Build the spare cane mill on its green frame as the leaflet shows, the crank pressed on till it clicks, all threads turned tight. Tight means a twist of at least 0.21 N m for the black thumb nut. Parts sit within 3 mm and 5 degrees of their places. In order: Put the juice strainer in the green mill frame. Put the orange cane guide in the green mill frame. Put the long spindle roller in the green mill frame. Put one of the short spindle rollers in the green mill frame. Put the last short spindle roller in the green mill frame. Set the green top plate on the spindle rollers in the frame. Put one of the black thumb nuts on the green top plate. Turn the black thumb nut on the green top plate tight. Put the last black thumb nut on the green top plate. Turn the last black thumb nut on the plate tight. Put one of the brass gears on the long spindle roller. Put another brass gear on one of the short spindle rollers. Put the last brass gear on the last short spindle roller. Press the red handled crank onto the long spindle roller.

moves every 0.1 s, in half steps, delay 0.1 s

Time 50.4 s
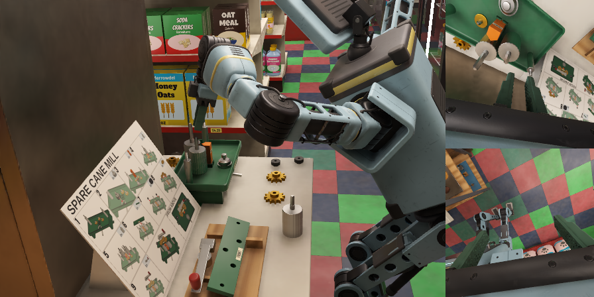C526 R581615695499600500534500594110e654577717 L474636559471595495518500402020e522605496

B499488554
B500490542
L500500500498500500500 B500494525
hold
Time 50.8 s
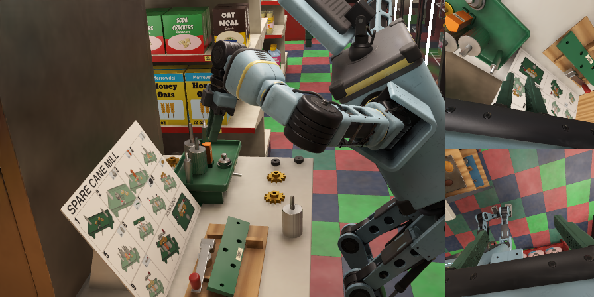C526 R568615692499600500519500598110e636577725 L484636541472595490533500406020e541605485

hold
hold
L500500500
hold
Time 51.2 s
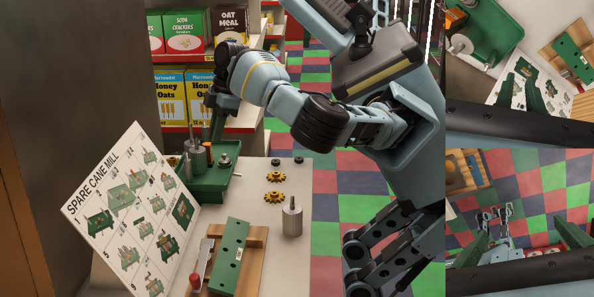C526 R567615692499600500517500599110e634577726 L485636539472595489535499406020e543605485

hold
hold
L512506496498516498500
L525512492497532494503
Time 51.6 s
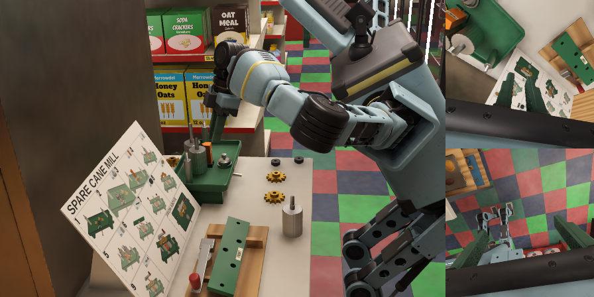C526 R567616692499600500517500599110e634577726 L485636539472595489535499406020e543605485

L538516488495550493500
L550520486494566491504
L556524483494574487500
L558528482492576487500
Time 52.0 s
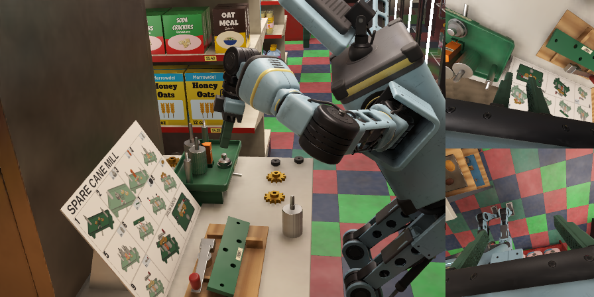C526 R567616692499600500517500599110e634577726 L492639537474596495500495400025e548610479

L558526482492576487500e539524467
L560526480492578487504
L560524480492578487500
L560526480492578487500
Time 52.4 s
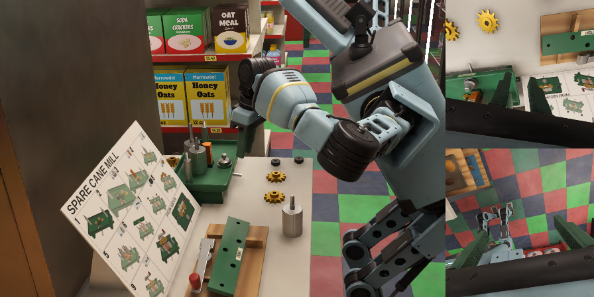C526 R567615692499600500517500599110e634577726 L505645533482598502445491417029e556616471

L560524480492576487500
L560526480492576487500
L558524480494574489500
L554522481494568489500
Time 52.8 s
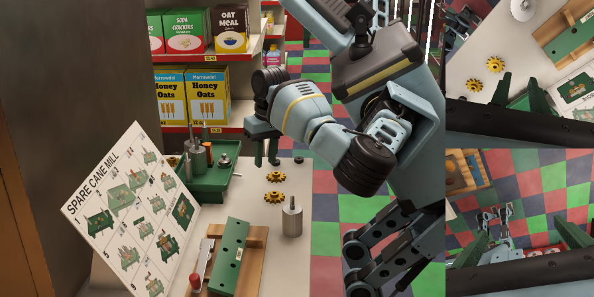C526 R567616692499600500517500599110e634577726 L518650528492600503408494462029e563622467

L540516483494552491500
L527512490495536493500
L513506496497520496500
L504502499
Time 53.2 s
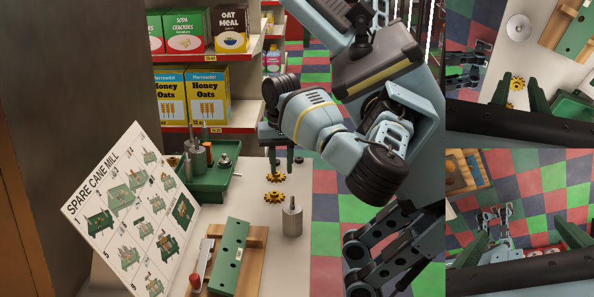C526 R567615692499600500517500599110e634577726 L527654525499600501400499502029e568626464

hold
hold
L505500481500504500500
L510500460500512500500
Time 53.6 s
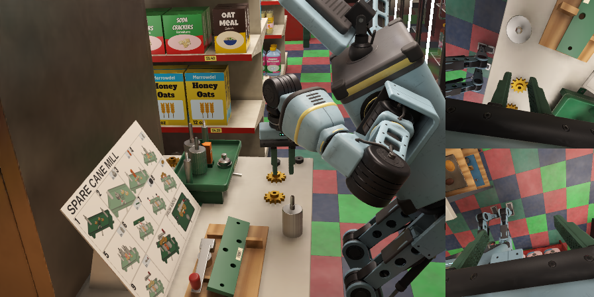C526 R567616692499600500517500599110e634577726 L528654524500600500400500505029e568626464

L514500439500518500500
L515500429500522500500
L514500437500518498500
L509500456500514498500
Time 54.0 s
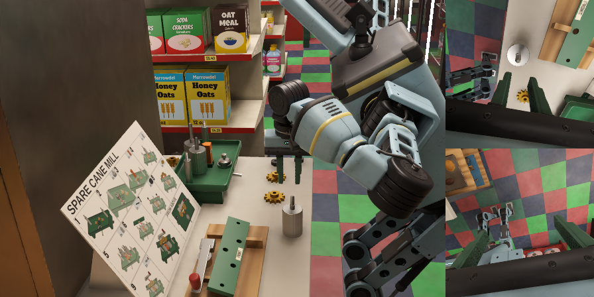C526 R567615692499600500517500599110e634577726 L531655511500600501402500519029e578631461

L504500477
hold
hold
hold
L498510502498494500500
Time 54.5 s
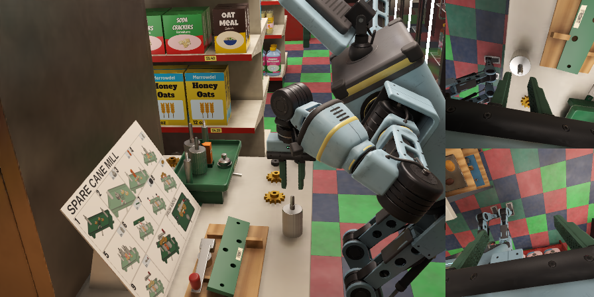C526 R567615692499600500517500599110e634577726 L531655506500600501403500523029e583633460

L498522502498486502500
L500534502500486502500
L500538500500488500500
L500538500
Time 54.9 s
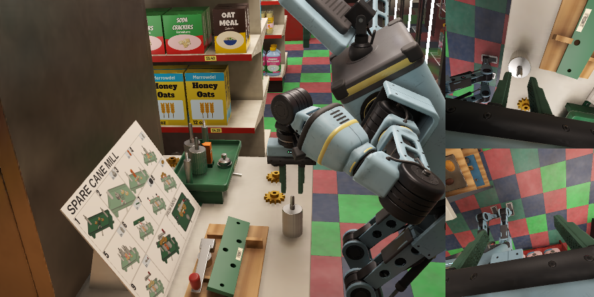C526 R567615692499600500517500599110e634577726 L531660507500600500401500515029e585634459

L500534500
L500522500
hold
hold
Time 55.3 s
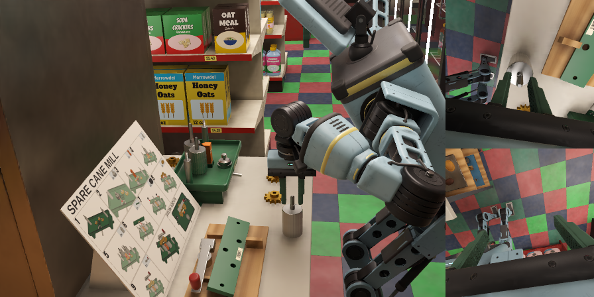C526 R567616692499600500517500599110e634577726 L531666507500600500401500513029e587635459

L500498500500500502471
L500500500
hold
hold
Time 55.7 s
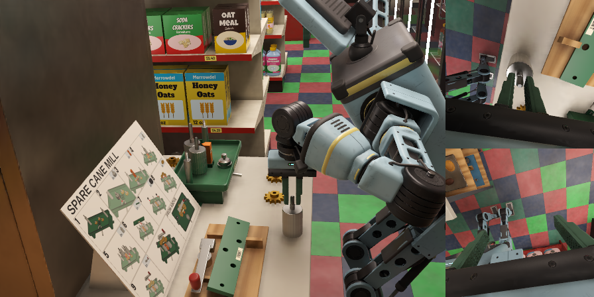C526 R567615692499600500517500599110e634577726 L531666507499600500401499513011e587635459

hold
hold
L499484506
L499468516500500500500
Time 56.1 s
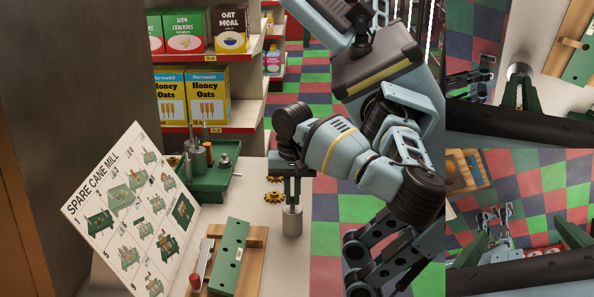C526 R567615692499600500517500599110e634577726 L531666507500600500401500513010e587635459

L497468543500502500500
L496476572500506500500
L493482594500510500500
L493484605500510500500
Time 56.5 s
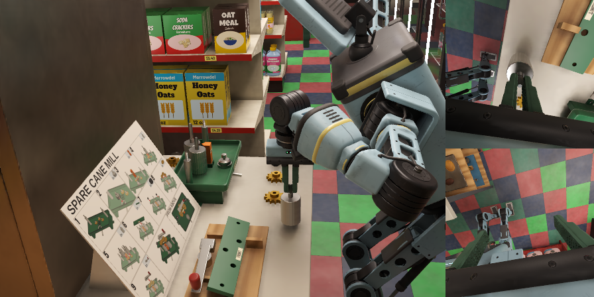C526 R567615692499600500517500599110e634577726 L531661516500600500401500515010e578631461

L494486608500508500500e400452543
L492484609500506500500e403446548
L489482607500498500500
L487482607500490500500
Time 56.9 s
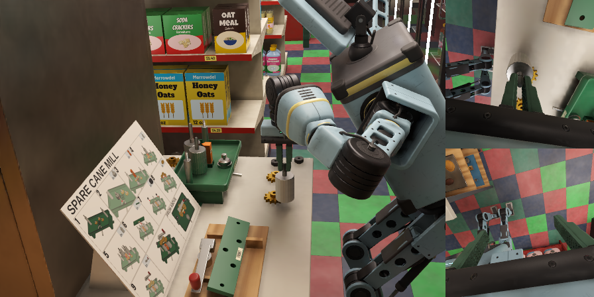C526 R567615692499600500517500599110e634577726 L529658539500600500402500521010e557621469

L485482608500486502500
L481480606502488502500e423452586
L468474599502500500500e435456586
L452468591500512500500e441466587
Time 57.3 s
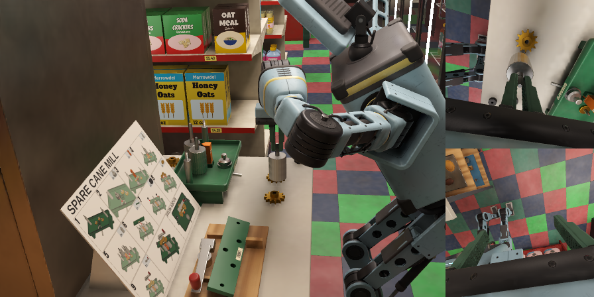C526 R567615692499600500517500599110e634577726 L526654565500600500401500513010e535609492

L437466583500522502500e449476585
L425464573500528502500e456484580
L414470557500526500500e465492571
L404478544500520500500e472494563
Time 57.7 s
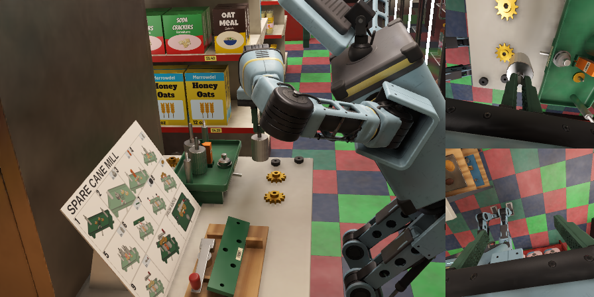C526 R567615692499600500517500599110e634577726 L514648580500600500404500527010e527606505

L394486534500514502500e475504557
L394490523500508502500e479504554
L395494517500506502500e481504556
L401494516500506502500e485500557
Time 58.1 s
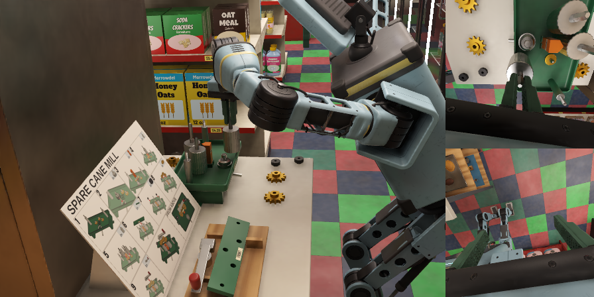C526 R567616692499600500517500599110e634577726 L493645589500600500407500538010e521606519

L425496512
L448494506500502502500
L474494502
hold
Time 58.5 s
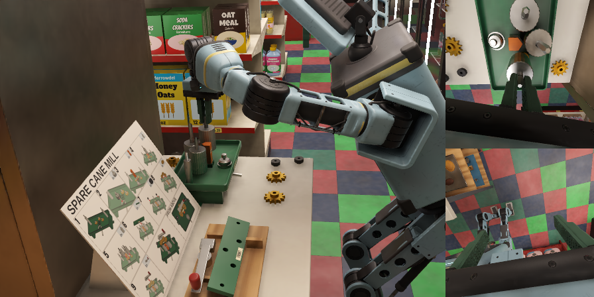C526 R566616692499600500517500599110e634577726 L476645592500600500409500541010e518607530

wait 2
L500496498
hold
L498500498
L495506495500502500500
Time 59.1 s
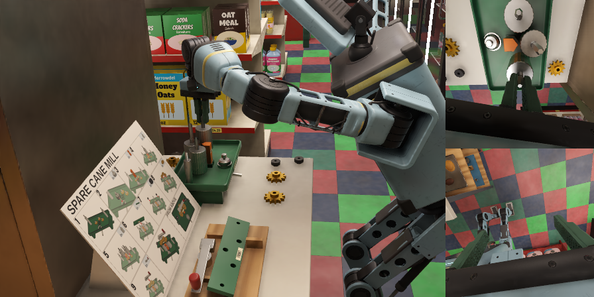C526 R567616692499600500517500599110e634577726 L475645592499600500409499541010e518607530

L495512495
L498516498
L502518500
L500518500
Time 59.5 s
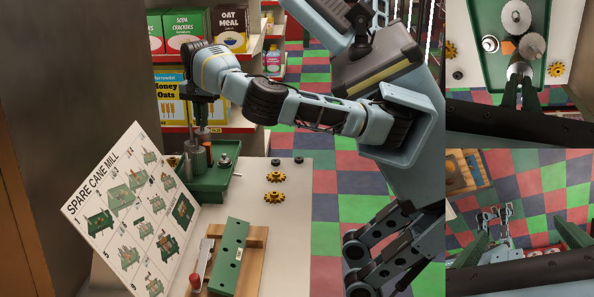C526 R567615692499600500517500599110e634577726 L474647591500600500409500542010e518608530

L498518498
L498514498
L498510498
L498506500
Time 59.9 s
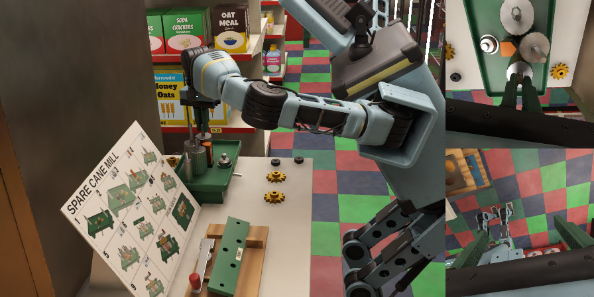C526 R567615692499600500517500599110e634577726 L474651591500600501409500542010e517611529

hold
hold
L498498500500500500500
hold
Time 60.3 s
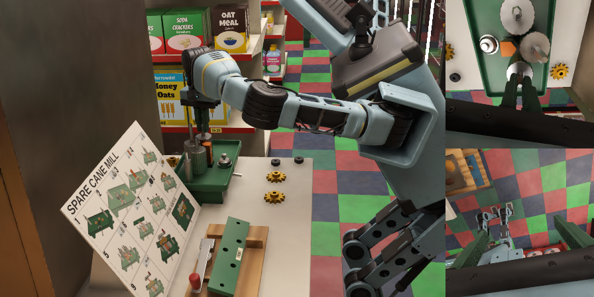C526 R567615692499600500517500599110e634577726 L474651591500600500409500542010e517610529

hold
hold
L500496500500500500500
hold
hold
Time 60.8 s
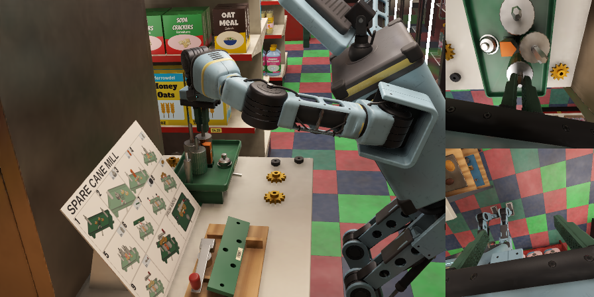C526 R567616692499600500517500599110e634577726 L474651591500600500409500542010e517611529

hold
L500500500500500500510
hold
hold
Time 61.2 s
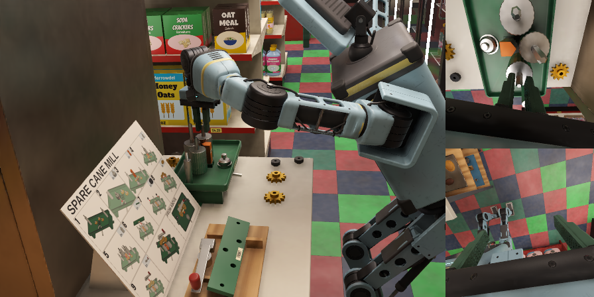C526 R567615692499600500517500599110e634577726 L474651591501600500409500542020e517611529

hold
L500498500
L498482498500500502500
L499466492500500502510
L502460477500500502500
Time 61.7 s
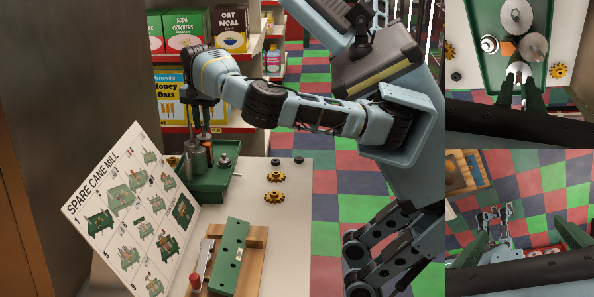C526 R567616692499600500517500599110e634577726 L474649591500600500409500542020e518610529

L509466458501498504514
L522482434501496504500
L533498416503494504505
L540510410503494506500
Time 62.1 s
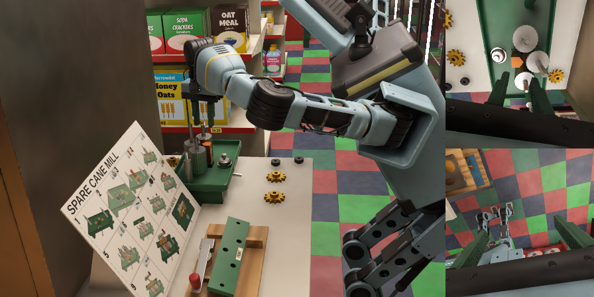C526 R567616692499600500517500599110e634577726 L477643580497600501408497540040e520607521

L542518412503494508504
L542522412503492508500e551516402
L544522412501492506503
L544522410501494506500
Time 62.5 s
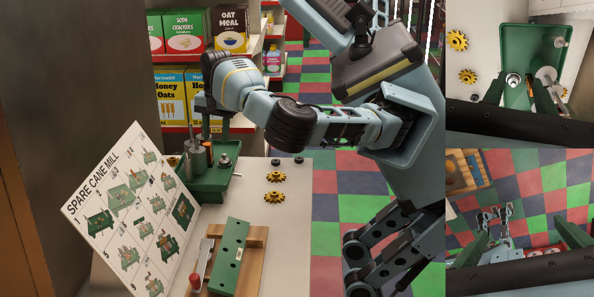C526 R567615692499600500517500599110e634577726 L486647560491600503407490535047e529611498

L540522410503494506500
L531522408503494506500
L525524405501494506505
L516524402501494506500
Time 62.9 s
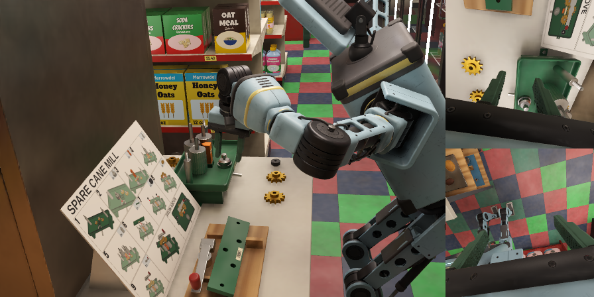C526 R567615692499600500517500599110e634577726 L494652541486599505406485530052e543618480

L510522401501492506504
L502522400501492508500
L496522399501494508504
L494522400501494506500
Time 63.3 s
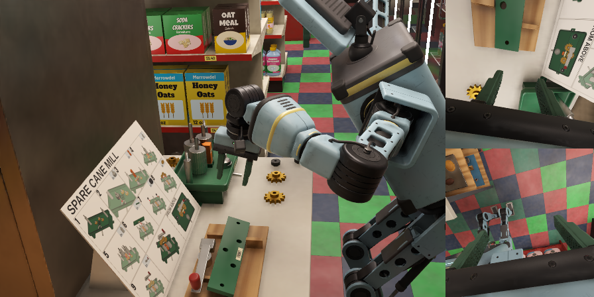C526 R567615692499600500517500599110e634577726 L495657519480598505405479525060e559625468

L494524400501492506500
L496528401501492508500
L497530405502494510505
L502536413501494508500
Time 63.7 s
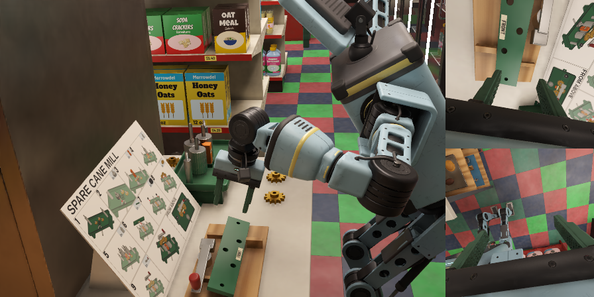C526 R567616692499600500517500599110e634577726 L494663498475597505405474520065e573631462

L506542424
L505536446498498502500
Re502500500 L505526467498498502500e522514496
L504514485500498502500
